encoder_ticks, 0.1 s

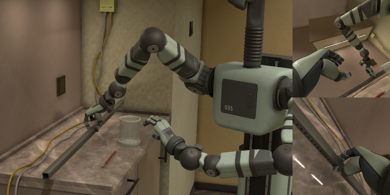R joints 127 2 -58 124 -19 17 27, 337 -543 61, -9 -10 -99, 49 -87 4, 14, tips 12 24 105, 20 51 106, 6 52 105, -8 36 46. L joints 62 22 88 94 -22 -30 -96, 399 -165 154, -21 -94 -25, -16 29 -94, 36, tips 12 -15 104, 17 -64 105, 3 -63 106, -10 -64 102. Torso joints 699. Camera 1569 872 609, -72 -66 -22, -68 73 2
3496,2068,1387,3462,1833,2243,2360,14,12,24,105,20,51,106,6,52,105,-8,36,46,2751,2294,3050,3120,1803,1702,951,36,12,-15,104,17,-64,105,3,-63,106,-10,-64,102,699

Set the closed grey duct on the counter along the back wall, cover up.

3502,2081,1378,3383,1833,2172,2369,0,16,47,97,18,38,101,5,43,101,-8,36,46,2751,2294,3050,3120,1803,1702,951,36,13,-14,104,17,-64,105,3,-63,106,-10,-64,102,699
